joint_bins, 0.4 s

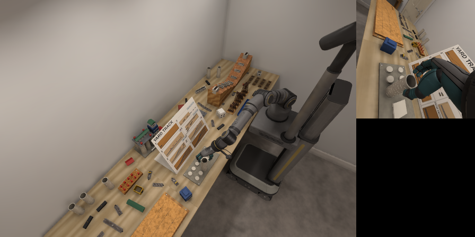R joints -62 55 24 57 -59 42 60, 284 610 124, 7 7 -99, 70 70 10, 47, tips 13 9 105, 18 69 105, 3 69 105. Torso joints 573. Base. Camera 48 1057 1091, 44 -48 -76, -80 -60 -8

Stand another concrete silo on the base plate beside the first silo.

160 62 119 200 143 123 164 154 128 128 128 128 128 128 128 128 128 128 128 128 128
